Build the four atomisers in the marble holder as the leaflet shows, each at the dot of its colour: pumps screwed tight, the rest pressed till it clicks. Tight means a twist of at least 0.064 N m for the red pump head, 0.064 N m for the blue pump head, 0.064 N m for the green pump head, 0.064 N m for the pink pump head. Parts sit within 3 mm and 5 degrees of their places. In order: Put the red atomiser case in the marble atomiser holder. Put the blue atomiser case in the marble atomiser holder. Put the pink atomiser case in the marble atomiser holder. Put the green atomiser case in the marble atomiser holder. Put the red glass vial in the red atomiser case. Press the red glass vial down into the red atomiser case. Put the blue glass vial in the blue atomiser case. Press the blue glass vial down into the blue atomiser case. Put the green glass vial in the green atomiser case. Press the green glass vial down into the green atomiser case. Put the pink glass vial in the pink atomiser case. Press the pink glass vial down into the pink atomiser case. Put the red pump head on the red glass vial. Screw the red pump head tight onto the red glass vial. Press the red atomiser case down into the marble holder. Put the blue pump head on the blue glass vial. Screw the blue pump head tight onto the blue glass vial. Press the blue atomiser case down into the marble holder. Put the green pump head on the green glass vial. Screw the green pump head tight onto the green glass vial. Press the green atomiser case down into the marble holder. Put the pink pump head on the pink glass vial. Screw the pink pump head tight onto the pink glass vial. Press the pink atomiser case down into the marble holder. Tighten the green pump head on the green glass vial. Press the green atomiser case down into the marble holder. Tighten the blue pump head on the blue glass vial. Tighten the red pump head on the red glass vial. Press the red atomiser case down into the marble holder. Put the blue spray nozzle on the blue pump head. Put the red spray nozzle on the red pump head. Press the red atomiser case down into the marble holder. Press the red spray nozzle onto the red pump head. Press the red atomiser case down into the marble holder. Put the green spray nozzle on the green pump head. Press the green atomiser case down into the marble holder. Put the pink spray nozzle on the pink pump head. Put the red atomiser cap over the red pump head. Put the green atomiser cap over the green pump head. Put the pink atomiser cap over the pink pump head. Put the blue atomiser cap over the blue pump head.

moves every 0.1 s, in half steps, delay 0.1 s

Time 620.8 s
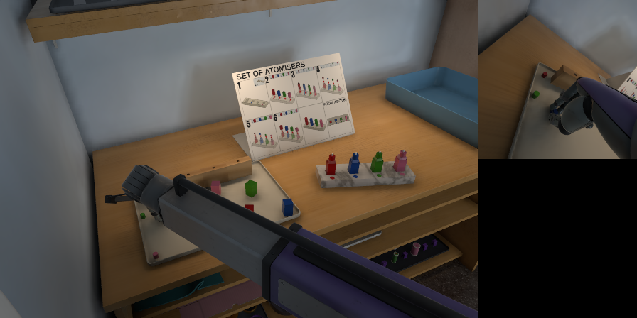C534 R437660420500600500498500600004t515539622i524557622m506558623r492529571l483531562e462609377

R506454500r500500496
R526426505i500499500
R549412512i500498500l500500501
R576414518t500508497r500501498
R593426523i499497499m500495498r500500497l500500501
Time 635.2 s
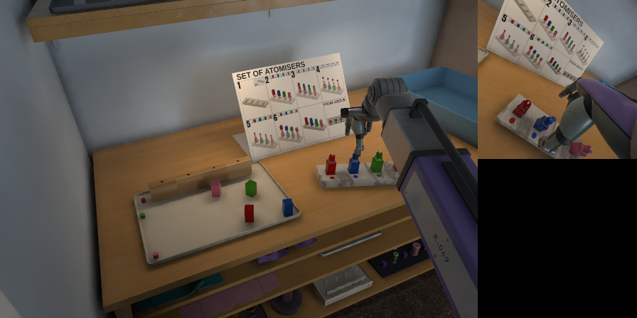C534 R573629456501600501497499600053t515498622i515596621m506536587r492531578l482533570e577585403

R381488486506492495500t500511500i500493501
R379496485506492495500t500509500i500491501
R379498485505492497500t500507500i500490501
R379500485505490497500t500505500i500490501
R379498485503490497500t500504500i500490500
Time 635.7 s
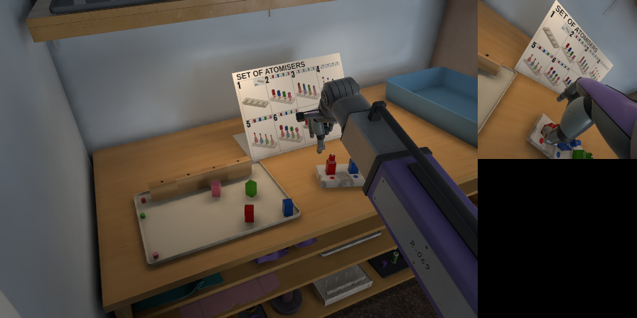C534 R545627453505600506490495599032t515513622i515584623m506536587r492531578l482533570e554583399

R379498485503492497500t500504500i500489500
R379498485505492497500t500505500i500493500
R379500485505492497500t500507500i500494500
R381500486506492495500t500507500i500494500
R379498485506490495500t500507499i500493499
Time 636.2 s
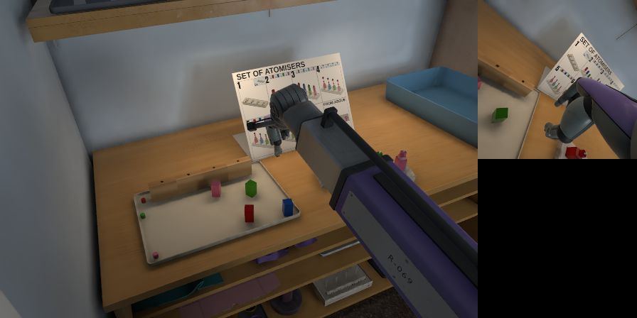C534 R515627449508599510483492598018t515520622i516571623m506536587r492531578l482533570e530584395

R379498485505490497500
R379498485505490497500t500504500
R381500486505492497500t500503500
R379502485505492497500t500503500i500501500
R379504485505492497500t500503500
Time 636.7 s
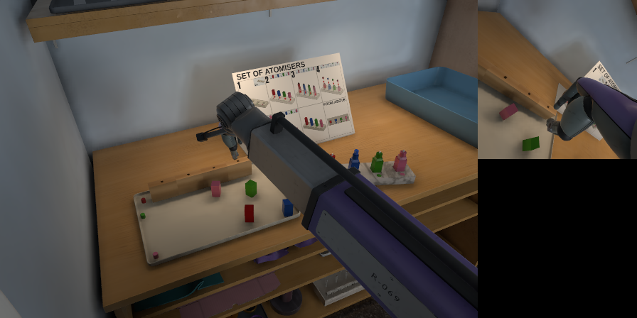C534 R486627446511598515476489596007t515528622i516563622m506536587r492531578l482533570e505585392

R381506486506492495500
R381510486506490495500i500501500
R381514486505490497500t500504499m500500499l501500500
R384516485505492497500t499501500i499505501m499500500
R382520484505492497500i500501500m499500500l500500501
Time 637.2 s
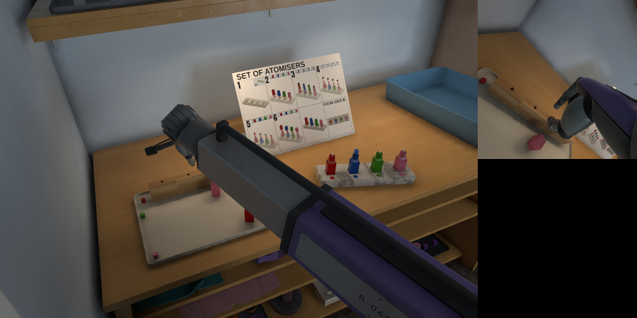C534 R457629443514597519468486594004t516531622i516565622m506536587r492531578l482533570e479587390

R384524485505492497500m500500501l500500501
R387534488505490497500t500499500i500497500m501500500
R393546487505490497500i499500500
R414564489503492497500
R442578491503494497500t500502500i500501500
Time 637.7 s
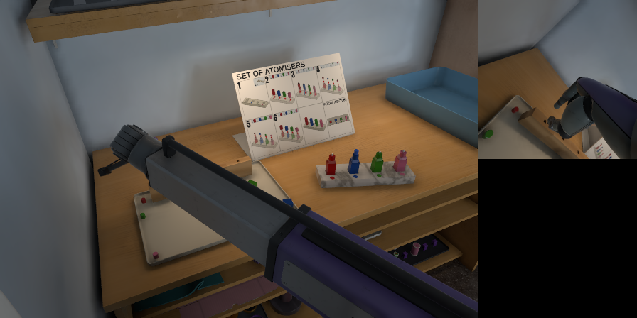C534 R428637439516596524461483591005t515531622i515565623m506536587r492531578l482532570e454594387

R470574495t501510497i501491498m500499498r500499498l501500498
R490558497t500500501i500498500m499500500r499500500l501500500
R502532499t501503499i501496499r500500499
Rt501506498i501493499m500499497r500499497l501500498
Rt501514494i502485496m501498496r500499496l501499496
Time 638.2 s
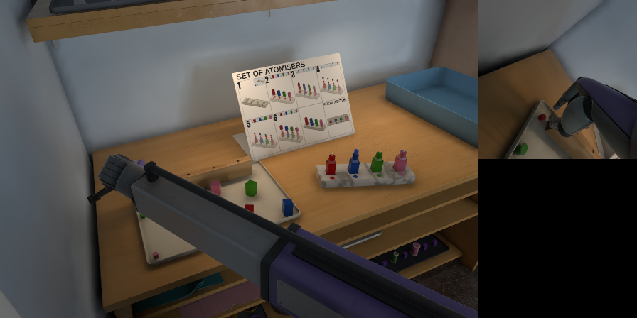C534 R420652438517595526459483589000t515535621i516562622m506536586r491531578l482532570e446608386

Rt501512495m501498496r500499496l502499496
Rt499492503i499507502m500501503r500501502l500501502
Rt499489503i499511502m500501503l500500504
Rt499490503l499501505
R504496501i499505501m500501501
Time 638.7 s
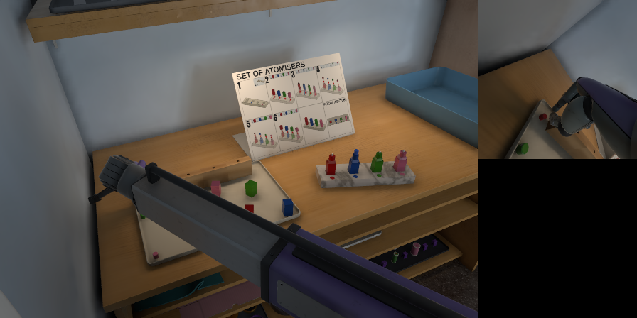C534 R420652438517595526459483589000t516537621i516559622m506536585r492531577l482532568e447608386

R506496502
hold
hold
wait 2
R502510501
R500522500
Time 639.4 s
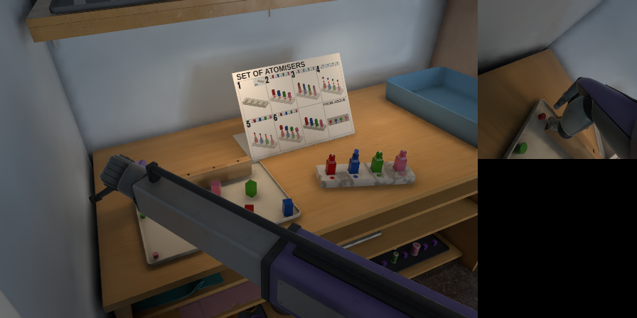C534 R420652438517595526459483589004t515531622i515564622m506537586r492531578l482532571e447608386

R500530500
R502528499
R502520499
R502514499499498502500
R502508501
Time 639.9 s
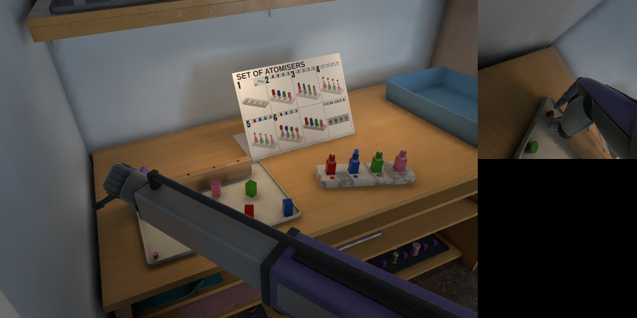C534 R420658438517595526459483589004t515531622i515564622m506537586r492531578l482532571e447614386

hold
hold
Rt500503500i500497499
Rt501505500i501495499
Rt500505500i500498499
Rt501504500i500503500
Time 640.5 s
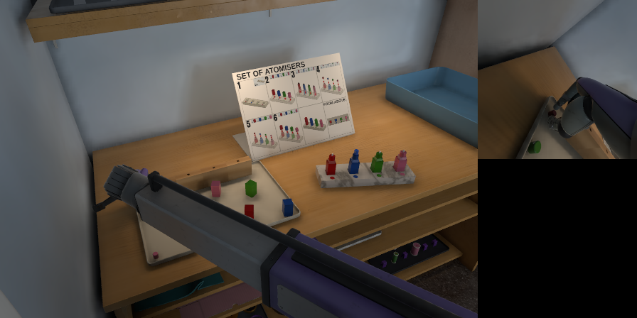C534 R420659438516595526458483589000t514534622i516561622m506537586r492531578l482532571e447615386

Rt501501499i500505501l501500500
Rt501504498i500499500m500498496r500499496l501500497
Rl502499496
Rm500498496r500499496
Rm500498496r500499496l502499496
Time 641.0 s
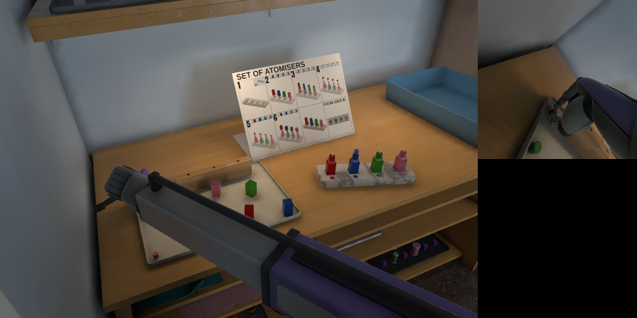C534 R420660438516595526458483589000t515538620i516563622m506535584r492531576l482532568e447615386

Rm500498496r500499496l501499496
Rm500499496r500499496
Rm500499496r500499496l501500498
Rm500499496r500499496l501501498
Rm500499496r500499496
Rm500500497r500499496l500501499
Rr500500496l500500499
hold
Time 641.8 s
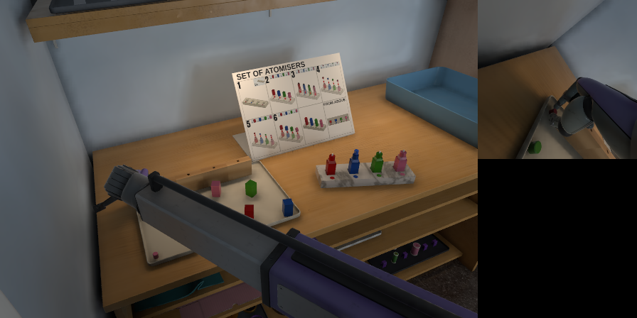C534 R420660438516595526458483589000t515538620i516563622m507533574r492529569l483531560e447615386

Rr500500497
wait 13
R504484499
R504470499
R504450499
R502442499t499500500i500501500m500500501r500500499l501500502
R502446501m500500502r500500501l501500503
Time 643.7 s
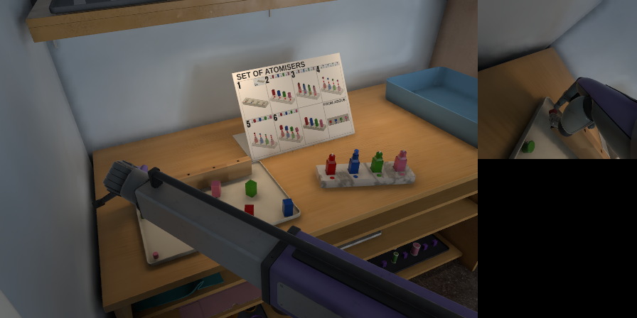C534 R421655438516595526458483589000t515538620i516563622m507533574r492529567l483531559e448611386

R502460501m500500503
R502478501t501500500l500501503
hold
Rt501498500m500501501r500501500
Rl501500502
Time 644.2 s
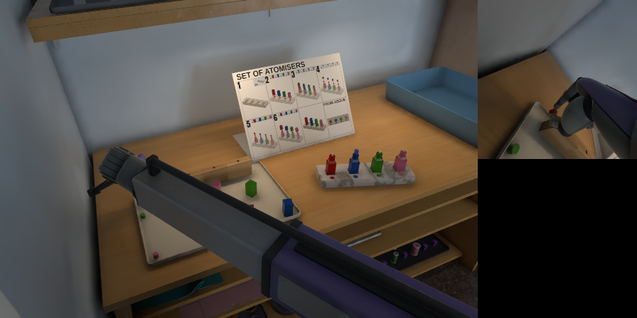C534 R420647438516595526458483589000t515538621i516564622m507533577r492529569l483531562e448604386

hold
R502488501
R500476500501502502500t499495502i499504501m499503509r499501508l499501508
R495468503498502508500t500495501i500502500
R493478504497502510500t500496501i500500501r499501506
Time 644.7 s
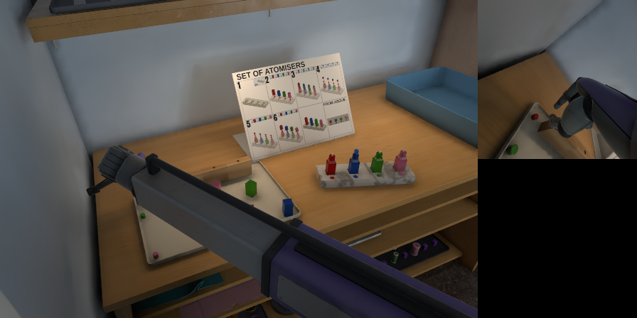C534 R420646438516595526458483589000t515536621i516564622m507534578r492530571l483531563e447603386

Rt501500500i500501500
Rt500506499i500496500m500499499r500500498l501500499
Rt499500500i500501500m501500500r500500499l501500499
Rt500496500i499500500l500501501
R502500499501500496500i500502500m500500501
